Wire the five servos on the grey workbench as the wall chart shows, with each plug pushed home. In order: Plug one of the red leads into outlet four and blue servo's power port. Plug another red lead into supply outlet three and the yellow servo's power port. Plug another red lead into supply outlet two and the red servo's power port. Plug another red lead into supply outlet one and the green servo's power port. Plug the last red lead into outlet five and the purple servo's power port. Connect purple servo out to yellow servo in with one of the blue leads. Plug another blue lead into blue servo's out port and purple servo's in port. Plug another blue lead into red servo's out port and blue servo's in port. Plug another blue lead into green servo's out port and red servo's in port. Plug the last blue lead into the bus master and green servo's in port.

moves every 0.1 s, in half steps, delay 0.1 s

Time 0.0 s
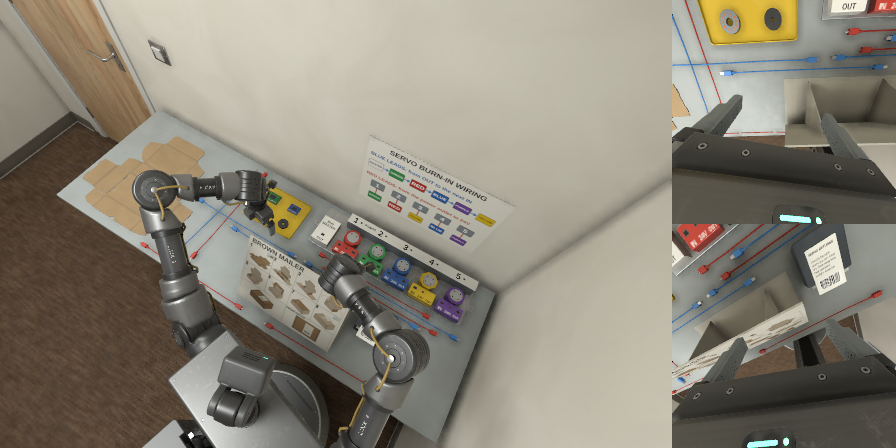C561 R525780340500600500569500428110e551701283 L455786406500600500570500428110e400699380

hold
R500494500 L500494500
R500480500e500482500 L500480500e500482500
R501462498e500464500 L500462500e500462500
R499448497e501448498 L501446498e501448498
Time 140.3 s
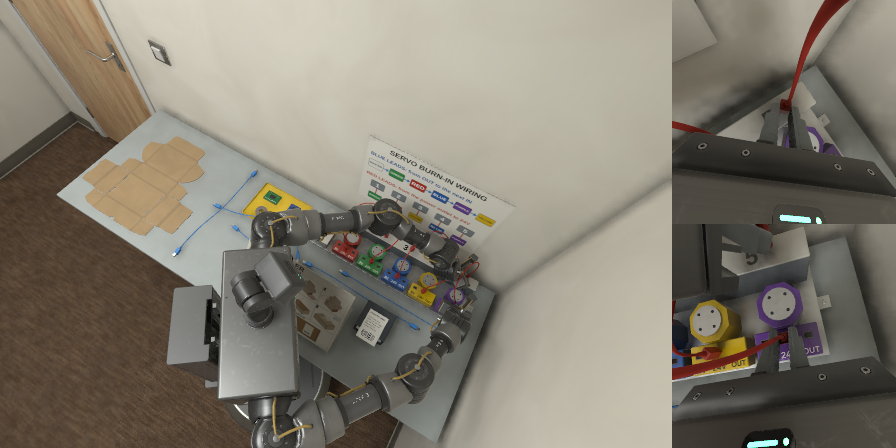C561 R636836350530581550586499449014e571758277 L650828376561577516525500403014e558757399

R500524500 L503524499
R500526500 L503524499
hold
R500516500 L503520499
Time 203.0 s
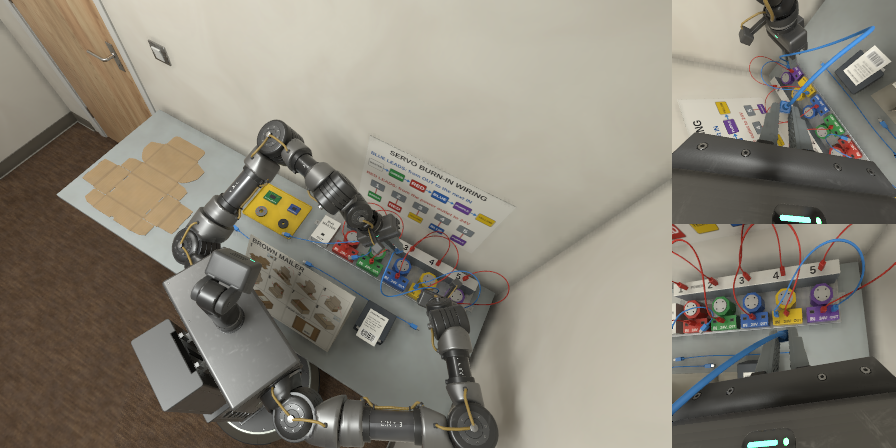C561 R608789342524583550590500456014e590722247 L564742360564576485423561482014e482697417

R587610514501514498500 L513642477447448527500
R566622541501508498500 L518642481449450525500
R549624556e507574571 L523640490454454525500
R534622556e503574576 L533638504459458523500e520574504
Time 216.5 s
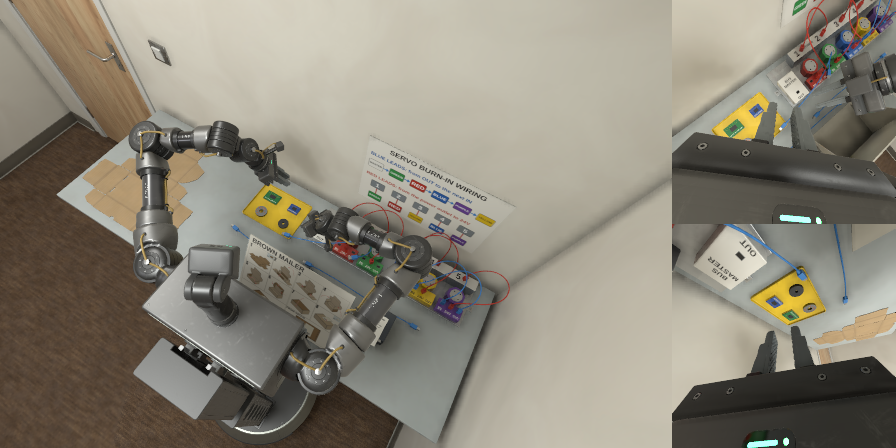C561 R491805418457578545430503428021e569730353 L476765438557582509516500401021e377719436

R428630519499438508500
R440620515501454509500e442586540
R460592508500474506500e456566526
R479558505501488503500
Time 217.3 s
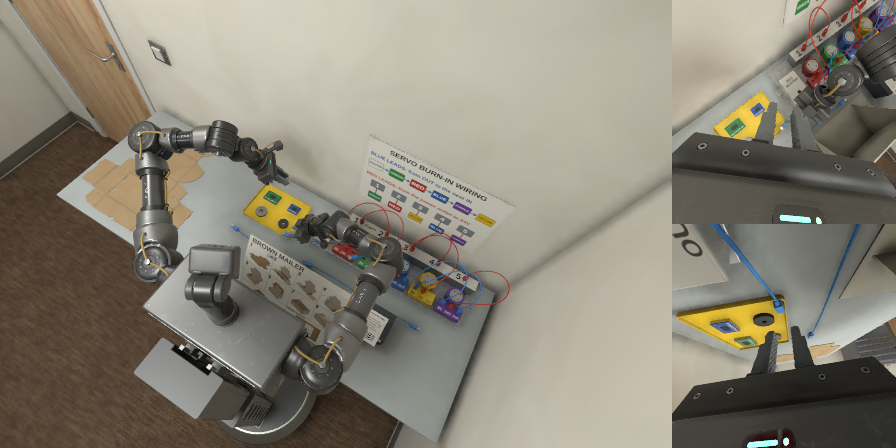C561 R478831422441576527459500409021e557750360 L476765438557582509516500401021e377719436

hold
hold
hold
R499514502501498503500
R493532506
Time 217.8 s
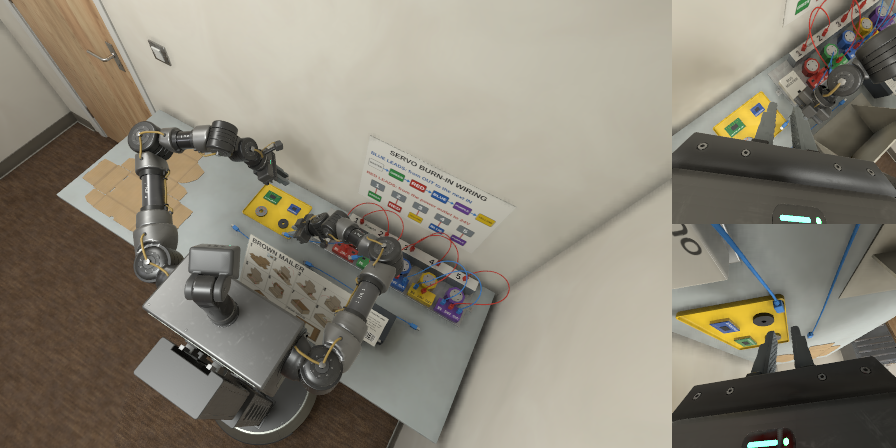C561 R478831422441576527459500409021e557751360 L476765438557582509516500401021e377719436

R482558512502496505500
R475570516502494505500
R475560514
R483536511
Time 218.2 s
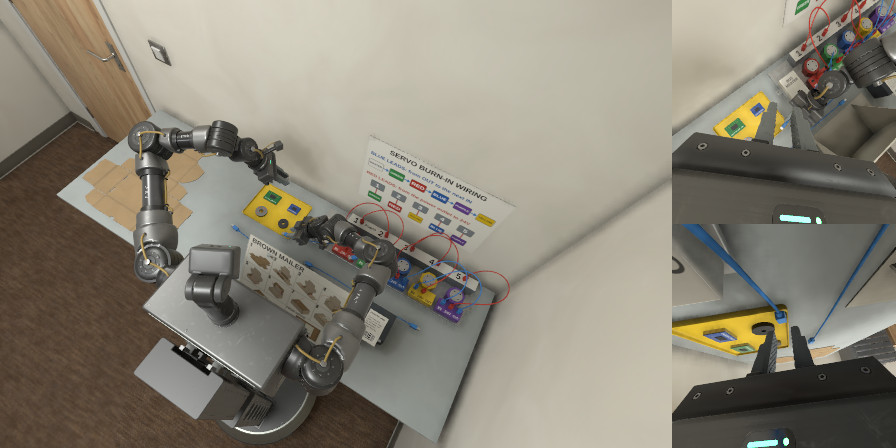C561 R474843424437574525462499408021e551760362 L476765438557582509516500401021e377719436

R492514505502500501500
hold
hold
hold
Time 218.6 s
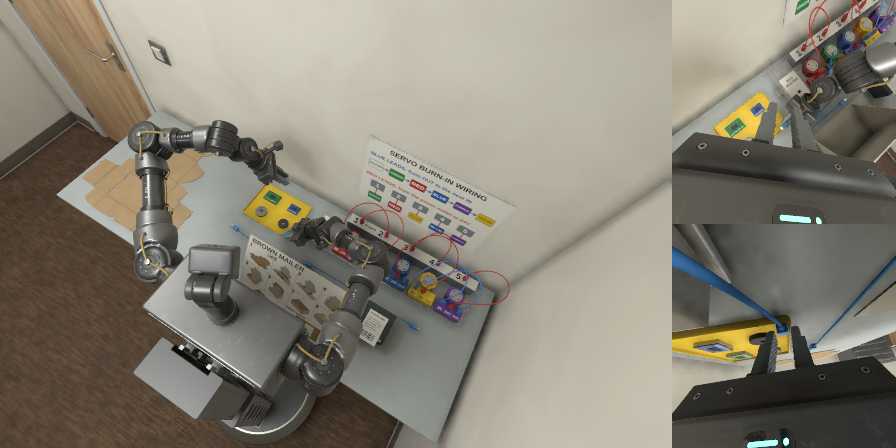C561 R473845425437573526462500407021e549762362 L476765438557582509516500401021e377719436

R500500500
hold
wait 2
R500502500
R500504500
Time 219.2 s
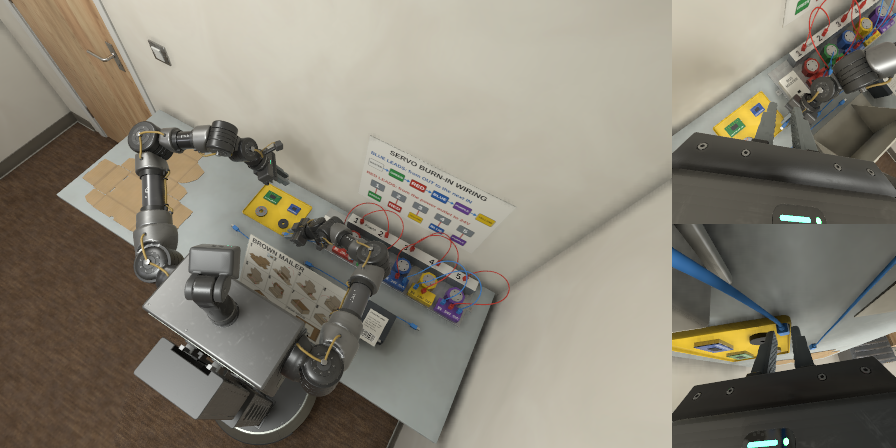C561 R473845425437573526462500408021e549762362 L476765438557582509516500401021e377719436

R500504500
hold
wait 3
R500500500500500500479 L500500500500500500513
hold
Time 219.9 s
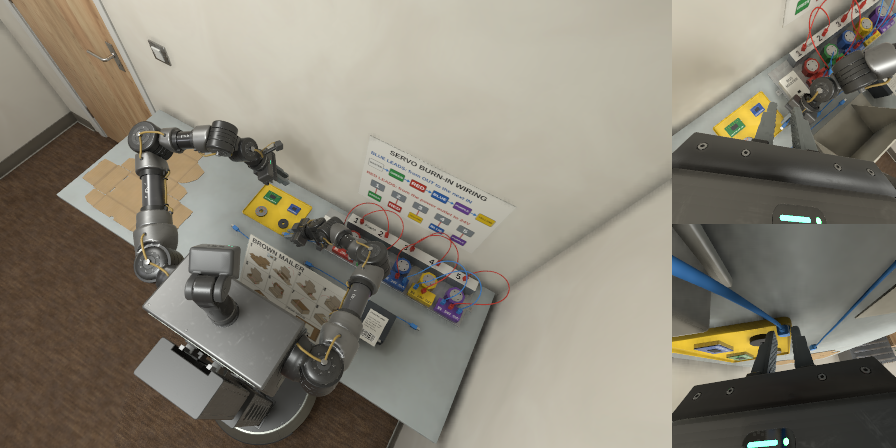C561 R473845425437573526462500407021e549763362 L476765438557582509516500401021e377719436

hold
hold
R503492499
R505480498500502500500
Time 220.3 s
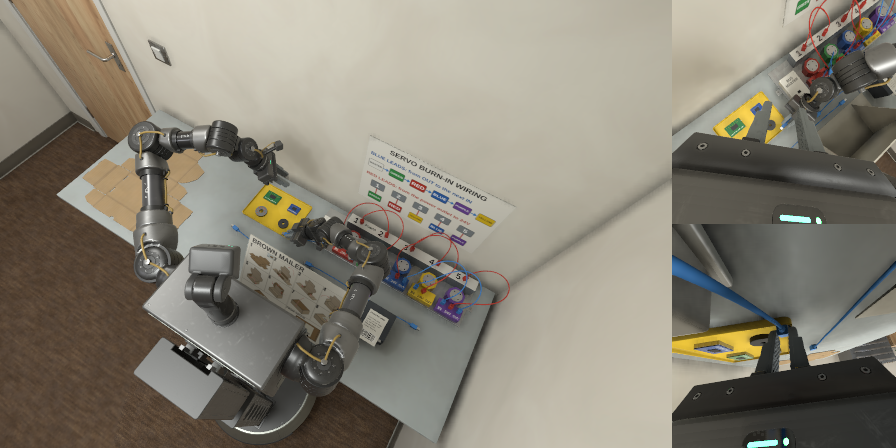C561 R473845425437573526462500407014e549762362 L476765438557582509516500401034e377719436

R516450498501508498500
R531414493501516498500
R549386489501526498500
R567376483501534496500
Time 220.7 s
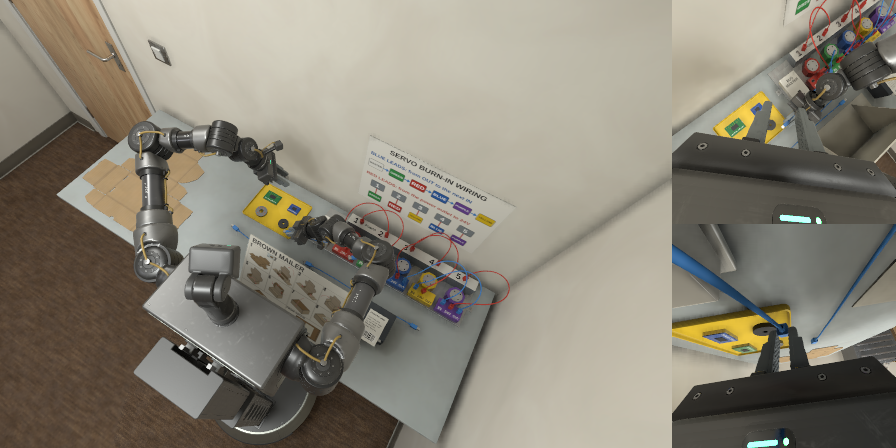C561 R477834425440574531455501411014e558753359 L476765439557582509516500401034e377719436

R580376482501542496500
R592380480503548499500e575410445 Le500498500
R598382480504550500500
R603386478504552500500
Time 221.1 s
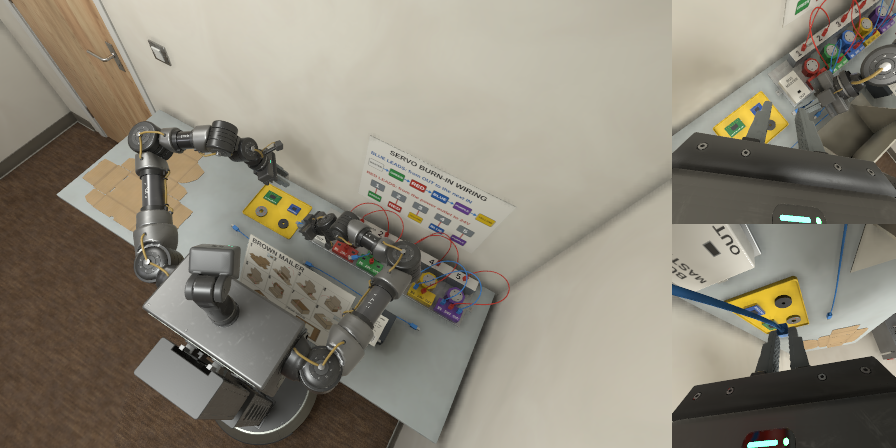C561 R493811421452574547432503427014e573736349 L476765438557582509516500401034e377719436

R606384477506552502500
R608384476509554504500
R608384476511552504500
R608386476512552507500e535420421
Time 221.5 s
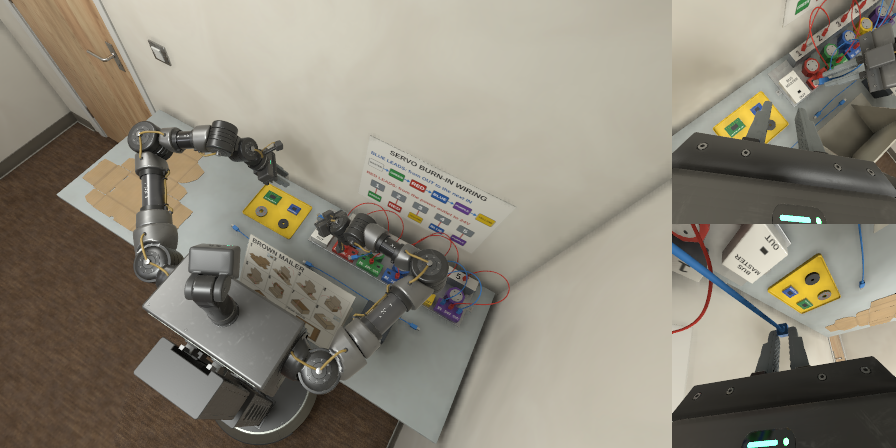C561 R513788417471570565411505455014e584721335 L476765438557582509516500401034e377719436

R608388476514550508500
R608388476516550508500
R599384478516544508500
R580380482514536508500
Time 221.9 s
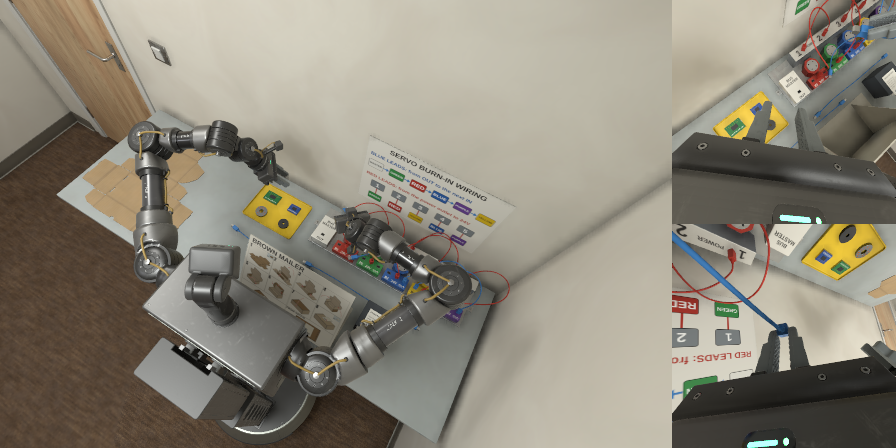C561 R533767412490562578401503486014e589708320 L476765438557582509516500401034e377719436

R554384487510526506500e493430446
R528396494
R511416500502506501500 L500498494
R502440501 L508496479500502500500
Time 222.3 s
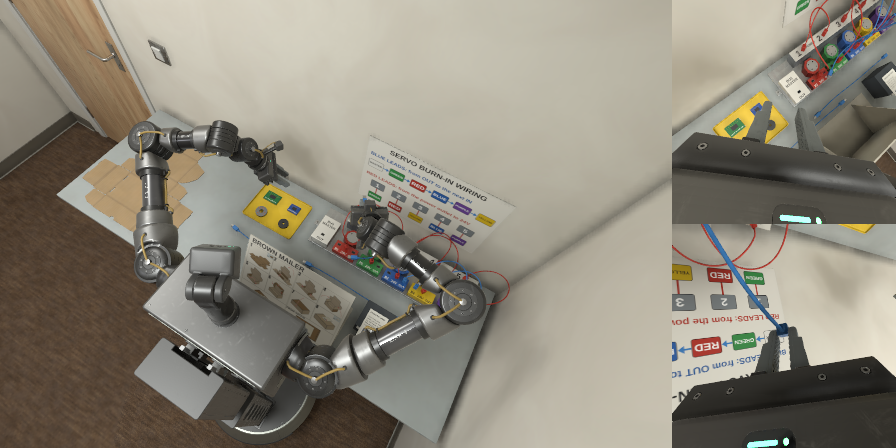C561 R543746409500557582400500500014e587697311 L476765438557582509516500401034e377719436

R502456501 L520490454500506500500
R502464501 L532484422500510500500
R501464498 L542478396499514502500
R501464498 L547476383499514502500
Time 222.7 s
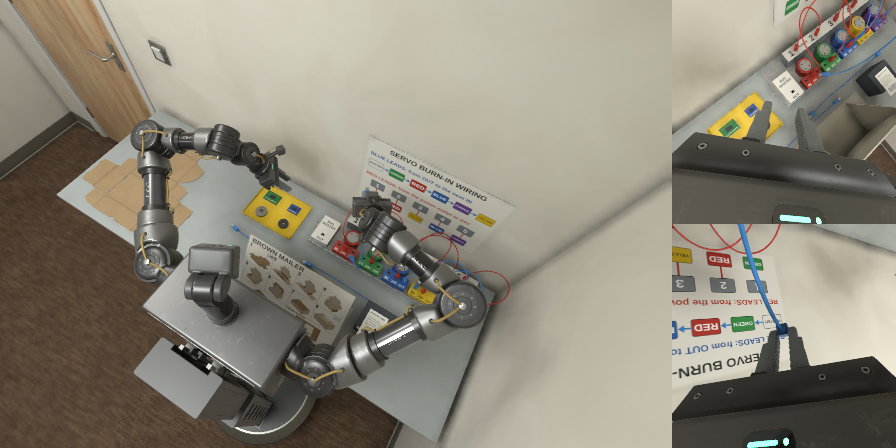C561 R543737410500557582400500501014e586693309 L480763428557582507512500401034e384716436

R501464498 L548474381500514500500
R500464500 L545478384500514500500e578452487
R499462502 L538480403500514500500
R498462499 L527486431500510500500
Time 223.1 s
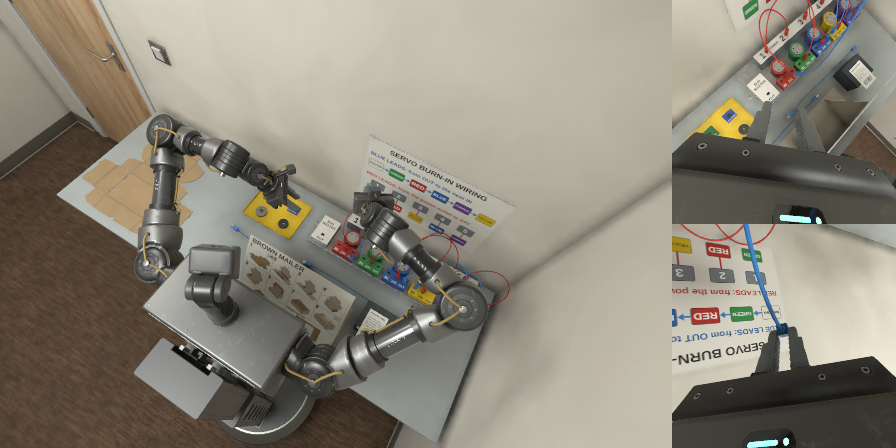C561 R543730410500557582400500501014e584690308 L489758406557582502503500400034e399707434

R500462500 L515490461
R497464501e488478491
R499464502
R497464501
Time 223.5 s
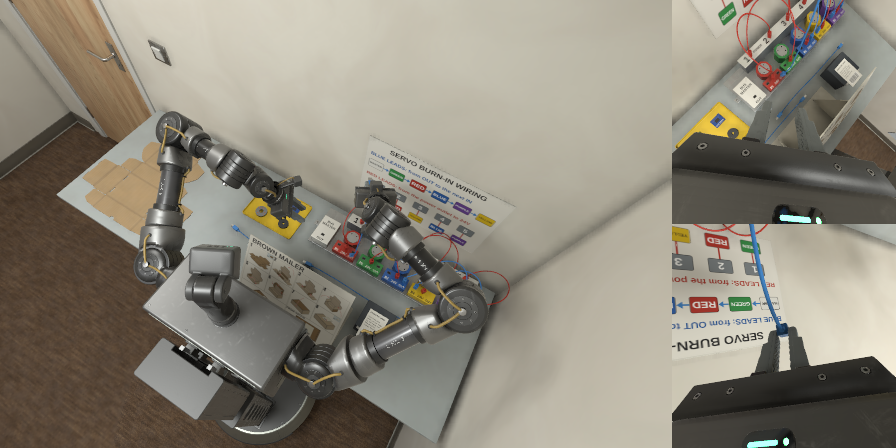C561 R543722410500557582400500501014e582686306 L492757399557582500500500400034e403705433

R498464499
R501458498 L501500498
R501446498
R500430500
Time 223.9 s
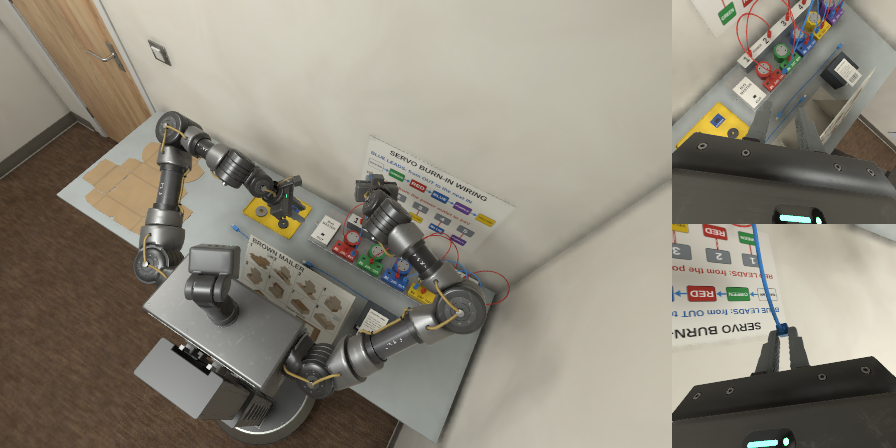C561 R543715410500557582400499501014e580683305 L492757399557582500500500400034e403705433

R498414499
R498404499e463456490
R500398500e459452490
R500394500
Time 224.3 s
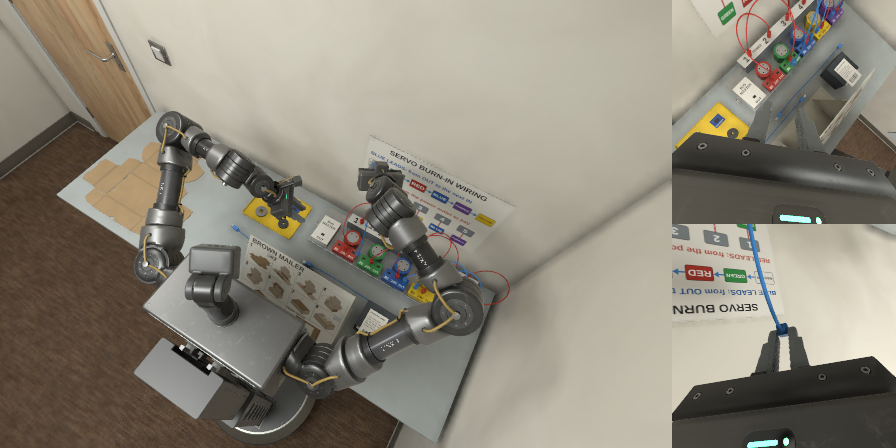C561 R543699410500557582400499501014e574675303 L492757399557582500500500400034e403705433

R500396500
R500398500
R500398500
R500398500
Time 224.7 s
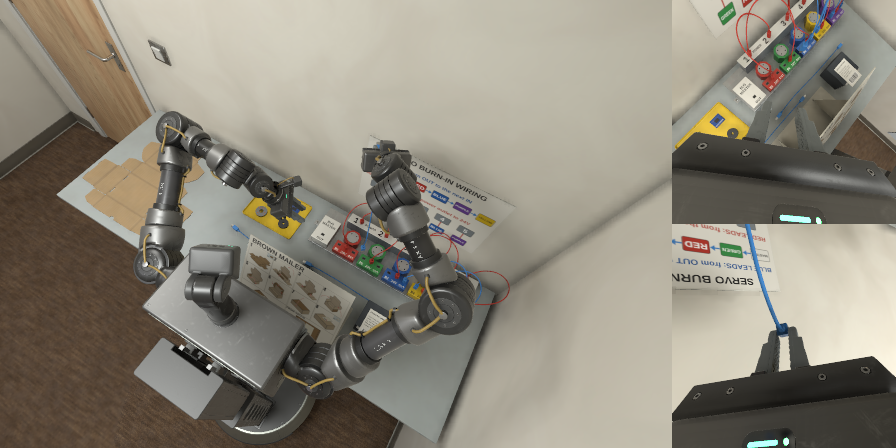C561 R543679410500557582400499501014e565667304 L492757399557582500500500400034e403705433

R498396499
R497396501
R493408502
R486426503
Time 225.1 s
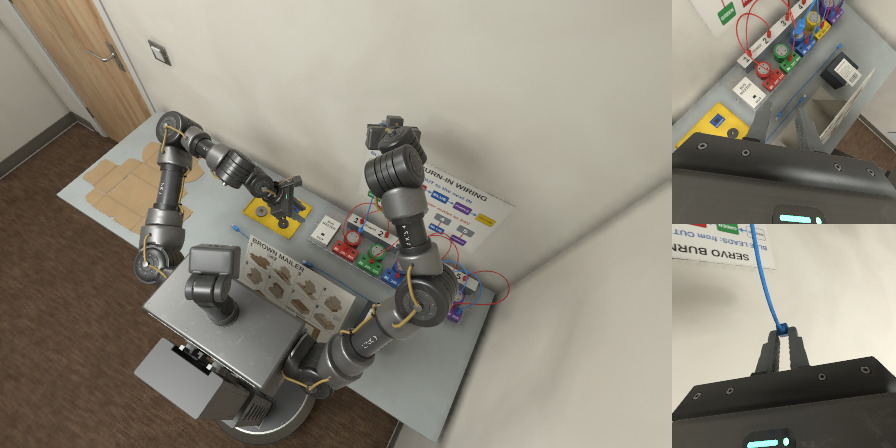C561 R543659410500557582400499500014e550658306 L492757399557582500500500400034e403705433

R472450506
R460474508
R454490508
R450498508
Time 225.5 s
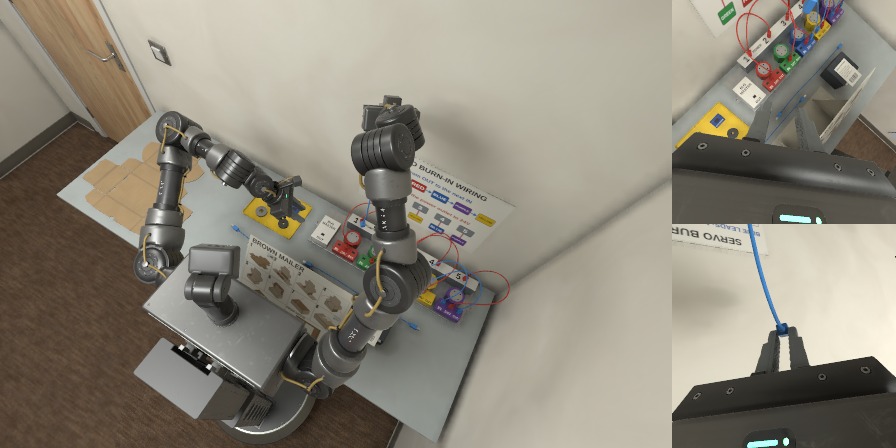C561 R537651411500557582400500501014e539655310 L492757399557582500500500400034e403705433

R450500508
R447502509
R447500509
R445500509
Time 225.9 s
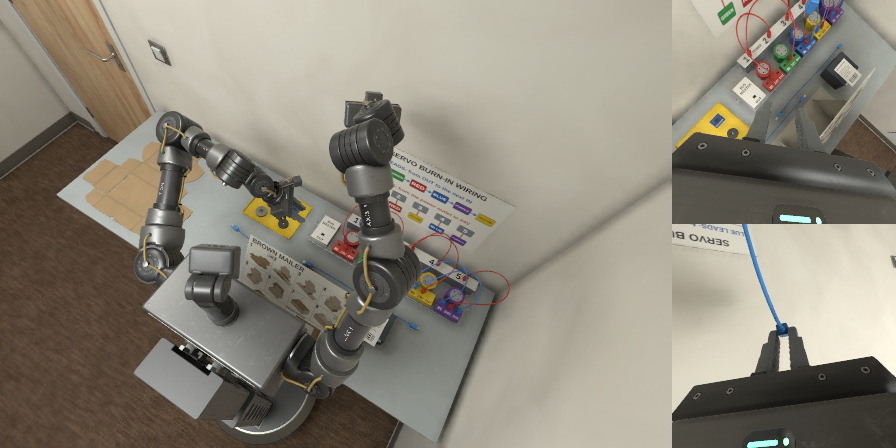C561 R527651412501557582400500501014e534654311 L492757399557582500500500400034e403705433

R447498509
R447498509
R450498508
R452500507
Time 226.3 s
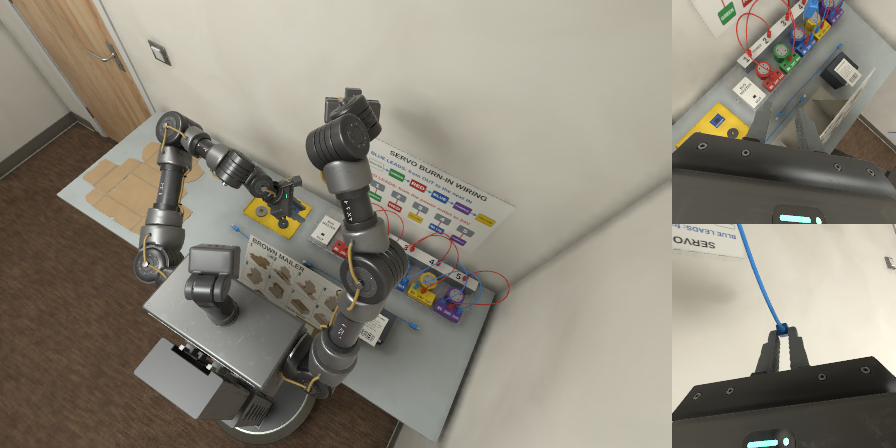C561 R516651414500557582400500501014e528653314 L492757399557582500500500400034e403705433

R464500505
R477500504
R491500501
hold
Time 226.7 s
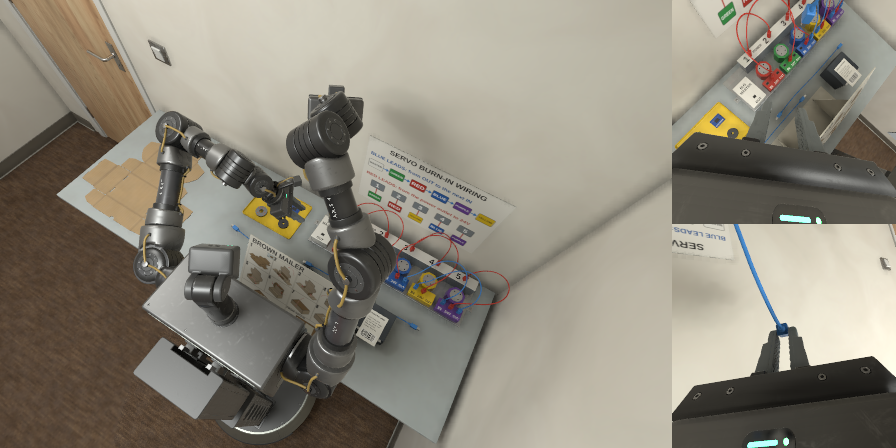C561 R510651415501557582400500501014e524653315 L492757399557582500500500400034e403705433

R500500500
hold
hold
hold
